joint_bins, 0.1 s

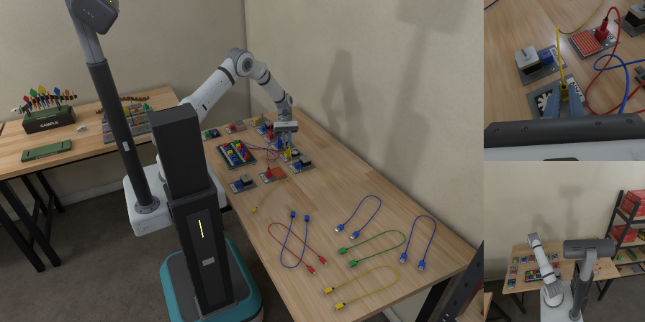R joints 72 57 85 146 -75 151, 104 -518 49, -66 28 -69, 39 92 0, 12. Torso joints 497. Base. Camera -989 101 910, 76 -27 -60, -38 -92 -7

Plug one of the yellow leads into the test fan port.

128 126 129 128 127 128 0 128 128 128 128
